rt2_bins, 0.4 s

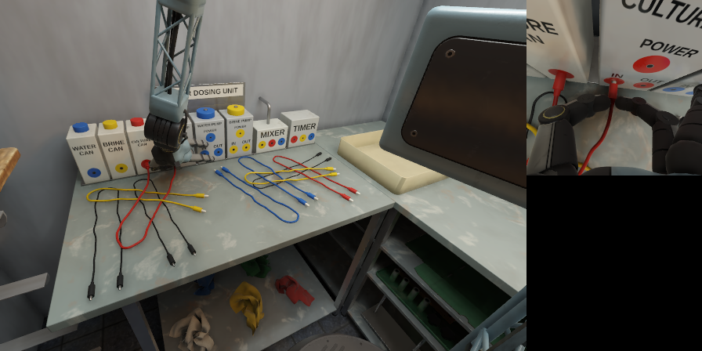R 867 98 848, 58 -26 -77, -23 -96 15, 6, tips 0 -18 160, 30 126 156, 0 11 161, -30 126 155. Camera 119 391 1332, 59 -58 -56, -67 -74 7

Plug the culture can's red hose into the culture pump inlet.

0 126 128 127 128 124 128 230 128 115 133 128 127 129 128 151 137 128 126 130
